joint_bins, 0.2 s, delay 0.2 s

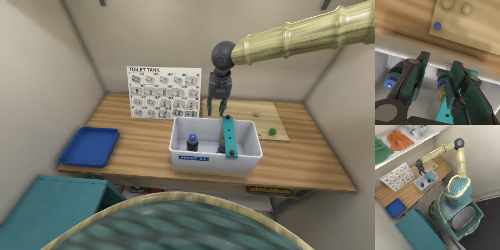R joints 124 22 59 112 116 65 65, 630 29 243, -1 -1 -100, 18 -98 1, 37. Torso joints 676. Base. Camera 126 20 702, 63 17 -75, 26 -97 0

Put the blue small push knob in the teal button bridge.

117 121 123 119 121 121 127 83 128 128 128 128
